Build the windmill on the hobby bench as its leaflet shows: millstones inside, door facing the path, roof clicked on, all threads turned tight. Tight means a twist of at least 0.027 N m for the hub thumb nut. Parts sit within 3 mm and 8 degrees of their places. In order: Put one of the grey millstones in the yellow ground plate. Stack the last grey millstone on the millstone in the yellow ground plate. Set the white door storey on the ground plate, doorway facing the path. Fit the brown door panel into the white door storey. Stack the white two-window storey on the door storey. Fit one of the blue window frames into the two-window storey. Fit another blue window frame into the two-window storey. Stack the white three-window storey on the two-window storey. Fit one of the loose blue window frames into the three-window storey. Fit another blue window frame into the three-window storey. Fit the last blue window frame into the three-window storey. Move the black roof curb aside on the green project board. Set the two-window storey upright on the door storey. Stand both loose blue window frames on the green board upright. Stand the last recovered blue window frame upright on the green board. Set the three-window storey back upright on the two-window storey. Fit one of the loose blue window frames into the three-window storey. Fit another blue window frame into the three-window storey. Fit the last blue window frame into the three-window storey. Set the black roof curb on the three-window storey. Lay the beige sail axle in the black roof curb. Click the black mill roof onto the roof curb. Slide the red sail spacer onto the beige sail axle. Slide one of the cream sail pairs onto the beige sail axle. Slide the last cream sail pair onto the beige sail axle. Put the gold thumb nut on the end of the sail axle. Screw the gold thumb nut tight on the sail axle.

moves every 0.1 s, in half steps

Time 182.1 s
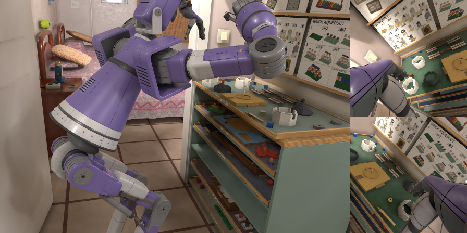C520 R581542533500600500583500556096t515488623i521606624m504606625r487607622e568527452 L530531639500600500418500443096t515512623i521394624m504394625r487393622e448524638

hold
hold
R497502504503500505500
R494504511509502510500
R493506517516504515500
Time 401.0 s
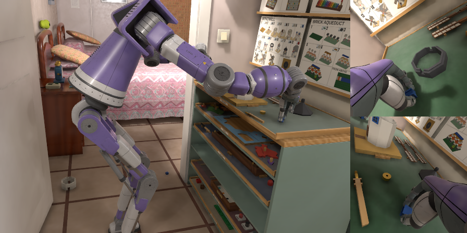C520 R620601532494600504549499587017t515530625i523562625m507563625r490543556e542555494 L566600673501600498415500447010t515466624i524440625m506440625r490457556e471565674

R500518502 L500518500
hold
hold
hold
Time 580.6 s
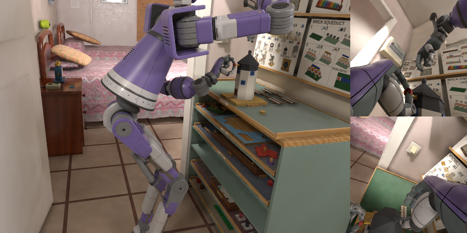C520 R597527609501600502507498600028t515525624i523568625m506568626r490540566e593501513 L580559605595499531516587453005t517468606i518440608m507456564r490458558e481593625

L504498501
L504498503
L504500503
L504502501
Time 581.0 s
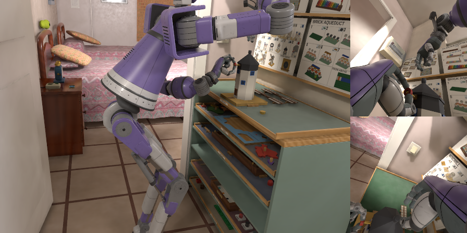C520 R597527609501600502507498600028t515525624i523568625m506568626r490540566e593501513 L581559605595500531516587453005t517468606i518440607m507456564r490458558e481593625

L504504501
L502504500
hold
L502500500
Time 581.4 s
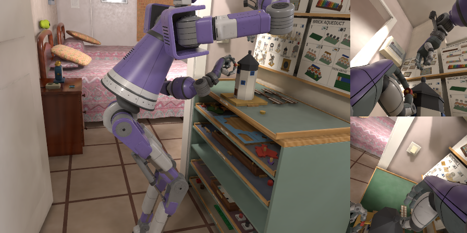C520 R597527609501600502507498600028t515525624i523568625m506568626r490540566e593501513 L582559605595499531516587453005t517468606i518440607m507456564r490458558e482593625

L504498501
L510498504
L513500504
L515502505
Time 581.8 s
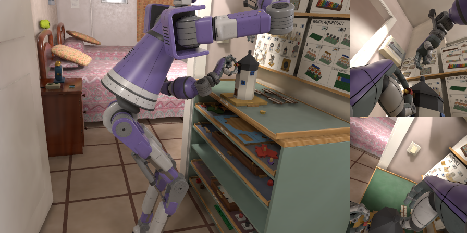C520 R597527609501600502507498600028t515525624i523568625m506568626r490540566e593501513 L584559606595499531516587453005t517468606i518440607m507456564r490458558e483594625

L513502504
hold
hold
hold
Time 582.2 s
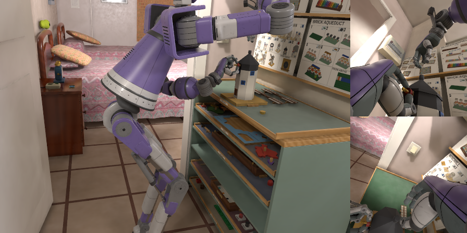C520 R597527609501600502507498600028t515525624i523568625m506568626r490540566e593501513 L585559606595500531516587453005t517468606i518440607m507456564r490458558e484594625

R506506477500508500500 Lt500499500i501503499
R510512449500516500500 Lt501500500i500501500
R515516421500520500500e489506419 Lt500501500i500499500
R517518408500518502500e482506410 Lt500502500i500498500
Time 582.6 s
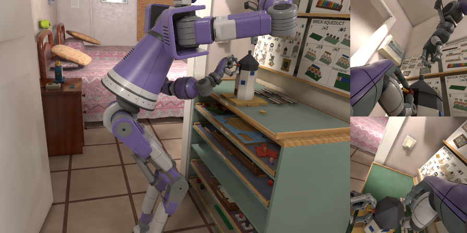C520 R599529597502600502518498598028t515525624i523568625m506568626r490540566e592502503 L585559606595500531516587453006t518468607i518439608m507456564r490458558e484594625

R520518402498518502500e479514407 Lt500503500i500497500
R521520400498520502500e473518408 L498500500t500503500i500497500
R520520402498520502500e466518413 L481500495t499505500i499494500m500501504r500501503
R518520404498518502500e461518417 L463500488m500500506r500501505
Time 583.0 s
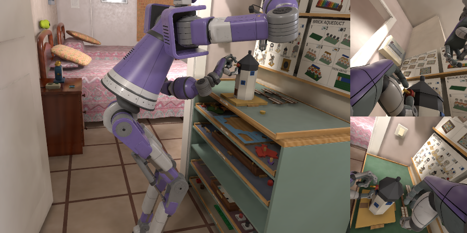C520 R603533576501600501531499595028t515525624i523568625m506568626r490540566e586506484 L582559606595499531516587453013t517473607i518434608m507456566r490459559e483593625

R518520402498518502500e457518420 L454500486499502504500m500500506r500501506
R520520404498520502500e452518423 L455504492497506508500m500500506r500501505
R518518418498520502500e456516436 L467512515493512515500
R513512435498518500500e463508453 L485524542490520525500m500500503r500500502
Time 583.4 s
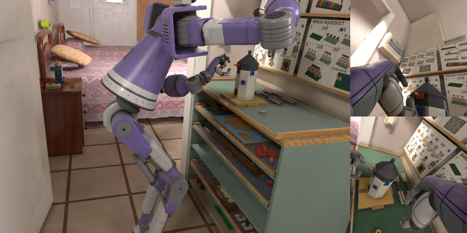C520 R606537558500600500544499590028t515525624i523568625m506568626r490540566e576509468 L575561606597508525506586449016t517475607i517432608m507456573r490460565e474592628

R508508465 L509532570489526533500r500500501
R504502487500504500500 L530534590488530535500r500500501
L544528588489530533500e495442615
L551520581489528533500e514438610
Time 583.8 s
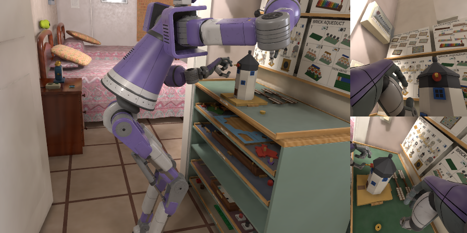C520 R607538555500600500547499588028t515525624i523568625m506568626r490540566e573510465 L581569622594533502474579445016t517475607i517432608m507456574r490460566e468582649

L555514572489524533500e526438598
L557510562491522533500e536438587
L560508555491522533500e545434581
L561506549491522533500e551432571
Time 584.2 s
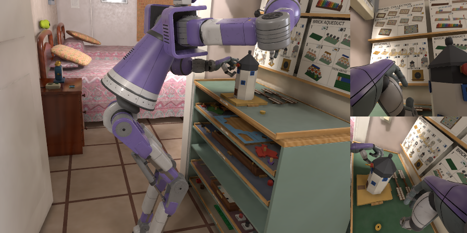C520 R607538555500600500547500588028t515525624i523568625m506568626r490540566e573510465 L593572634583553484448566446016t517475607i517432608m507456574r490460566e476569667

L564506543491520533500e557434562
L563506535491520533500e562436553
L563508527491520531500e564440541
L563508523491518531500
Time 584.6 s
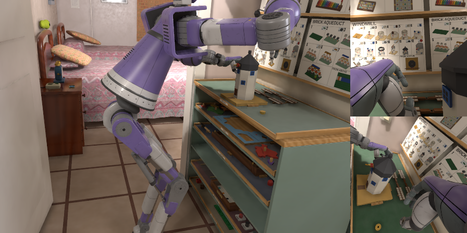C520 R607538555501600500547500588028t515525624i523568625m506568626r490540566e573510465 L605574639566568469427549451016t517475607i517432608m507456574r490460566e488557678

L564508519491518533500
R500500500 L563512510491518533500
L562512506491516531500
L561514500491516529500
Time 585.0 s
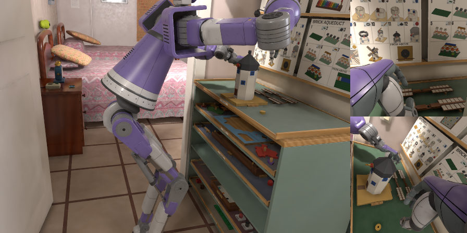C520 R607538555500600500547500588028t515525624i523568625m506568626r490540566e573510465 L617577641545578457413527459016t517475607i517432608m507456574r490460566e503547681

L560518496489516531500
L558522491489516531500
L557522489489516531500
L549522488492516525500
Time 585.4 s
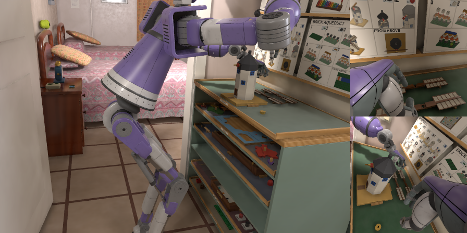C520 R607538555500600500547500588028t515525624i523568625m506568626r490540566e573510465 L628582638522582447405505468016t517475607i517432608m507456574r490460566e520542678

L530514489495510515500
hold
hold
hold
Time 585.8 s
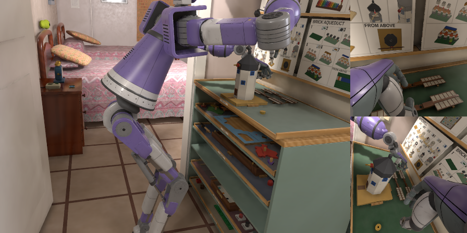C520 R607538555500600500547500588028t515525624i523568625m506568626r490540566e573510465 L630583637517582446404500471016t517475607i517432608m507456574r490460566e526542675

hold
L500500500t501502504i499496506
Lt501511513i497485515
Lt500525517i497471516
Lt499532512i499469509
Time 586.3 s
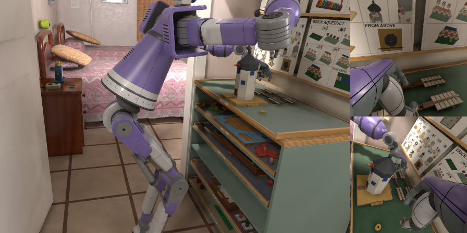C520 R607538555500600500547500588028t515525624i523568625m506568626r490540566e573510465 L630583637517582446404500471034t518485619i514416623m507456574r490460566e526542675

Lt499525504
Lt498513500i501491499
Lt499506499
hold
hold
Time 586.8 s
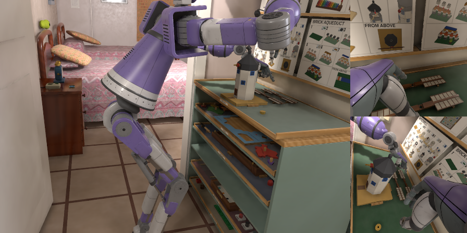C520 R607538555500600500547500588028t515525624i523568625m506568626r490540566e573510465 L630583637517582446404500471070t515512623i515396624m507456574r490460566e526542675

L500506502t499497501i500503501
L500510502t499491501i500508501
L500516502t500489501i500512501
L500518502t500488500i500510500
